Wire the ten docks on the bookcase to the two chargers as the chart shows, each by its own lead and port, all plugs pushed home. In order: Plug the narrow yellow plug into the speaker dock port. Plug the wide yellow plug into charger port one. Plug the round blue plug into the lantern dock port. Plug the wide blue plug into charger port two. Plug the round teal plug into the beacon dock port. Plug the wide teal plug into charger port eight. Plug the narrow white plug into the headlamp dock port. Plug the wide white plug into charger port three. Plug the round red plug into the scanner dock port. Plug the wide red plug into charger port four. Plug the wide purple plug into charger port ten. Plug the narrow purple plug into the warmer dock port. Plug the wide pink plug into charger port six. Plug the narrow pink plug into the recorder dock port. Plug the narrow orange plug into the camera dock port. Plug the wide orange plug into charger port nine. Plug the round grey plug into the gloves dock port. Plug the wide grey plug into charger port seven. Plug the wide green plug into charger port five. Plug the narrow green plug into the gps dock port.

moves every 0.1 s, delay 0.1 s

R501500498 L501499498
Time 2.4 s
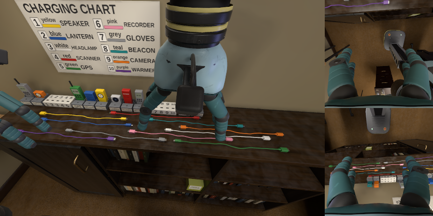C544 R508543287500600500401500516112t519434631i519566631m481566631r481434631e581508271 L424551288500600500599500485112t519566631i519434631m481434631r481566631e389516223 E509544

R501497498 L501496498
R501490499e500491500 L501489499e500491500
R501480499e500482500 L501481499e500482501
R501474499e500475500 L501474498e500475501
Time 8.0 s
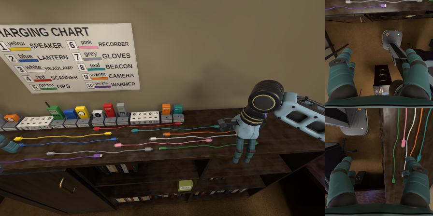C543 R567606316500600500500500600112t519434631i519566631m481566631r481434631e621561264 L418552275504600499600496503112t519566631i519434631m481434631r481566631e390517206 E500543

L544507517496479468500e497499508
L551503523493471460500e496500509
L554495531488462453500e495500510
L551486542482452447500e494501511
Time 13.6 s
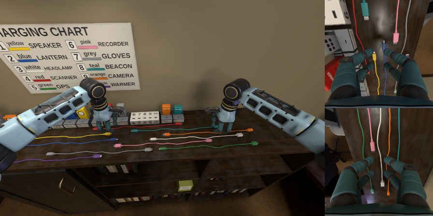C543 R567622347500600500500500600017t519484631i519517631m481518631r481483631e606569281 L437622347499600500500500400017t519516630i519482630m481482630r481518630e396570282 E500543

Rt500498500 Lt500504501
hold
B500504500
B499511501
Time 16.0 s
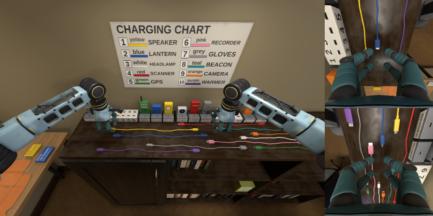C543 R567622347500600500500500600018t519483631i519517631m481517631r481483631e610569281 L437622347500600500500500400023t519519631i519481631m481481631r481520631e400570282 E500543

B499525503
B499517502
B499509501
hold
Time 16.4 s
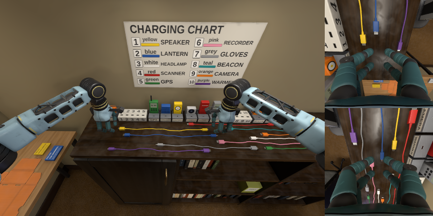C543 R567622347500600500500500600018t519483631i519517631m481517631r481483631e608569281 L437622347500600500500500400023t519519631i519481631m481481631r481520631e398570282 E500543

hold
hold
hold
hold
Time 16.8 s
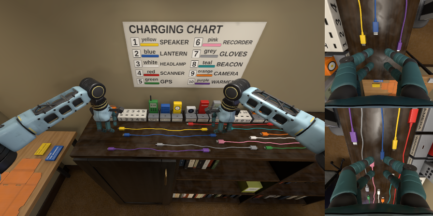C543 R567622347500600500500500600018t519483631i519517631m481517631r481483631e606569281 L436622347500600500500500400023t519519631i519481631m481481631r481520631e396570282 E500543

R489506506 L506507506
R480515514 L517515515
R469525525 L529526526500501500500
R464531531500500499500 L535532532
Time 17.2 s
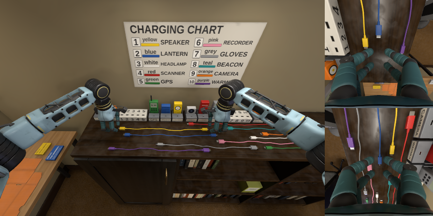C543 R563626350500600499500501600018t519483631i519517631m481517631r481483631e604570284 L440626351500600499500499400023t519519631i519481631m481481631r481520631e400571285 E500543

R468532526501500499500 L530533526501501500500
R478529516 L520529516
R489522505 L509521505
R496514500 L503514499
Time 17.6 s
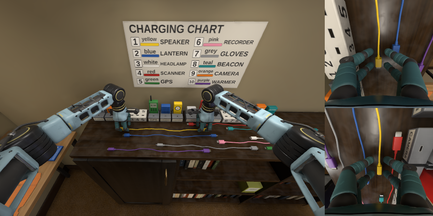C543 R552637358501600499500501600018t519482631i519517631m481517631r481483631e589574290 L450638359500600499499499400023t519519631i519481631m481481631r481520631e414575291 E500543

R499507498
L500503499
hold
hold
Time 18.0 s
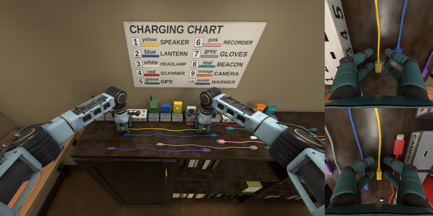C543 R552640359501600500500500600018t519482631i519517631m481517631r481483631e587576292 L450640360500600500499500400023t519519631i519481631m481481631r481520631e415577292 E500543

Ri500501500
Rt500505500i500495500m500495500r500505500 Lt500495500i500505500m500505500r500494500
hold
Rm500495500r500505500 Lt500495500i500505500m500505500
Rt500505500i500495500m500495500r500506500 Lt500495500i500505500m500505500r500494500
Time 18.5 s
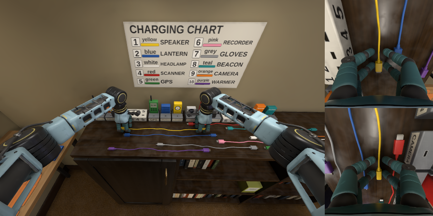C543 R552640359501600500500500600011t519487631i519514631m481514631r481486631e587576292 L450640360500600500499500400015t519515631i519484631m481484631r481517631e415577292 E500543

Rt500505500i500495500m500499500r500501500 Lt500495500i500505500m500506500r500494500
Rt500505500i500495500 Lt500495500i500505500m500501500r500499500
Rt500505500i500495500 Lt500495500i500505500m500500499r500499499
Rt500505500i500495500 Lt500495500i500505500
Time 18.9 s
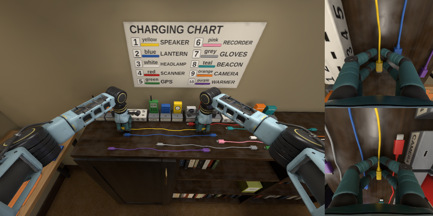C543 R552640360501600500500500600000t519492631i519509631m481513632r481486632e587576292 L450640360500600500499500400004t519510631i519489631m481486632r481516632e415577293 E500543

Rt500510495i500484492m500482492r500518492 Lt500495500i500505500
Rt500520488i500470480m500467481r500534481 Lt500495500i500506500
Rt500527481i500460468m500458469r500542469 Lt500494500
Rr500541470 Lt500493499i500507499
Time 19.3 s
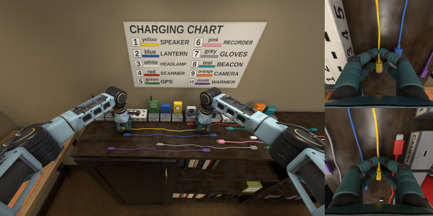C543 R552640359501600500500500600000t519495630i519506631m481512631r481489631e587576292 L450640360500600500499500400000t519507632i519492632m481485631r481517631e415577292 E500543

Rt500525483i500463470 Lt500491496i500512495m500510497r500490497
Lt500480489i500529483m500526488r500473488
Lt500472480i500541468m500538475r500461475
Lt500470478i500543464m500540471r500459471
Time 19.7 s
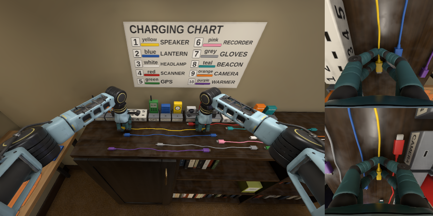C543 R552640359501600500500500600000t519495630i519505630m481511631r481489631e587576292 L450640360500600500499500400000t519504632i519493633m481487631r481514631e415577292 E500543

Lt500471479
Li500541465
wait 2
R499491499 L501493498
R498482499500500501500 L502484497500501500500
R497470498503498508500 L501471497503502494500
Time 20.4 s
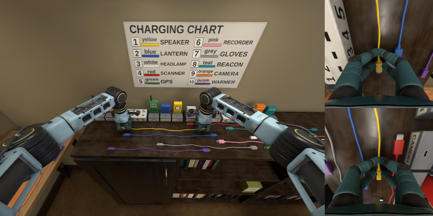C543 R552639359501600500500500600000t519495630i519505630m481511631r481489631e588576292 L450640360500600500499500400000t519503631i519494632m481487631r481513631e415577292 E500543

R497464496507495516500 L500464495506503487500
R498467494510493523500e534497480 L498467494509503480500
R497475494512492527500 L497474494511503475500
R496483494513493529500 L497483495512502473500e465506471
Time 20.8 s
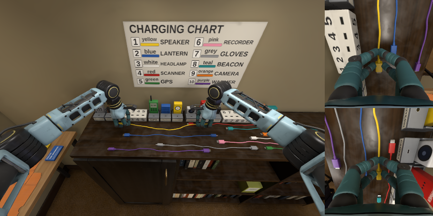C543 R550628358485599507496492600000t519495630i519505630m481511631r481489631e596574287 L451629359514599507497507400000t519503631i519494632m481487631r481513631e407575288 E500543

R494487495515494529500 L498487495513501472500e468508469
R493488495517496528500 L498488495515499473500e470509466
R493487494519498527500 L497487494516497474500
R492488493520501527500 L496487493517494475500
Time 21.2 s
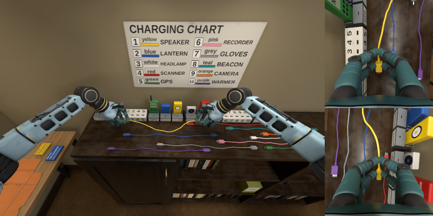C543 R547622357451585521494473596000t518495630i519505630m481511631r481489631e607577276 L451623358545587522500524403000t519503631i519494632m481487631r481513631e394577276 E500543

R491489492521505526500 L495488492517491476500
R489492493521509524500 L495491492517487477500
R486494493520513523500 L495494493516485478500
R484497494518517522500 L496496494515482480500
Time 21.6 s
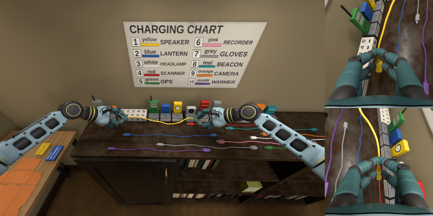C543 R543618356430557542510450586000t518495630i519505630m481511631r481489631e614582263 L450618356564563544520541411000t519503631i519494632m481487631r481513631e385580262 E500543

R484499494516520522500 L496498494513480481500
R483500495513522522500e498513485 L496499494511478481500
R482499494510522522500e499502499 L499499495510479481500e492488491
R484499495507520520500e497500507 L501499495508482483500e492476505
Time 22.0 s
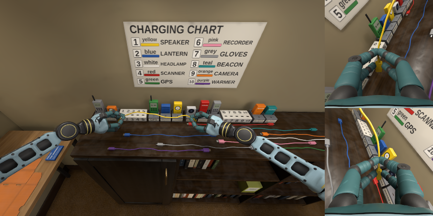C543 R537616355431527567543441568000t518496630i519505630m481511631r481489631e616587254 L449617355562539568550547427000t519503631i519494632m481487631r481513631e381580251 E500543

R487500496505518517500 L498499496506483486500e495480508
R488501497503516515500 L496500497505484488500e499494504
R486500497502517516500 L497501497505483487500
R484500496501520519500 L499500496505481484500
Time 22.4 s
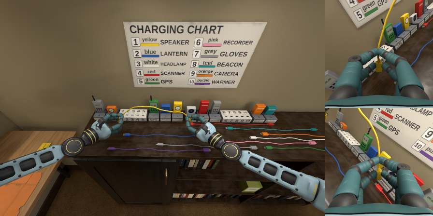C543 R532616354445507583570450551000t518496629i519505630m481511631r481489631e614589256 L448616354551521583573540445000t519503631i519494632m481487631r481513631e379574252 E500543

R483499497500522521500 L500499496504479482500
R482500497498523522500 L500500497504477481500
R482499498496524522500 L500499498503477481500
R482499498495524522500 L500499499502477481500
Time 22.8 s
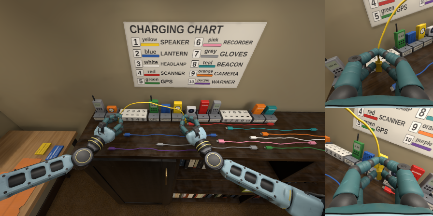C543 R527615354468496595591471530000t518496629i519505630m481511631r481489631e604601256 L448616354531507595591525468000t518503631i519494632m481487631r481513631e381580253 E500543

R484499498495522519500 L501499499501479483500
R487499498495518515500 L501500498501483486500
R492499498496512510500 L501499498501489491500
Re487504504
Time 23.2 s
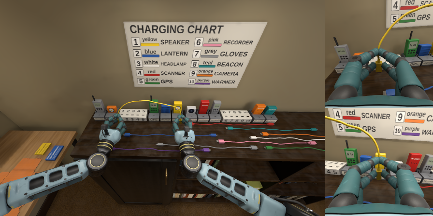C543 R522615354496498600600495504000t518496629i519505630m481511631r481489631e588612256 L447616354506501600600504494000t518503631i519494632m481487631r481513631e387589255 E500543

L502498499500498499500
L502499499500499500500
hold
hold
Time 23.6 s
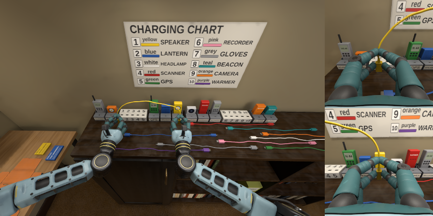C543 R521615354501500600600500499000t518496629i519505630m481511631r481489631e585613257 L447615354501501600600501499000t518503631i519494632m481487631r481513631e388590256 E500543

hold
hold
hold
hold
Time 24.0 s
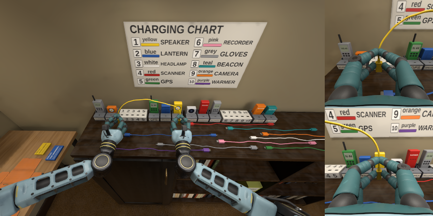C543 R521615354501500600600500499000t518496629i519505630m481511631r481489631e585613257 L447615354501501600600501499000t518503631i519494632m481487631r481513631e388591256 E500543

hold
hold
R487503502 L493505506502501500500
R473507507 L486511514503501499500
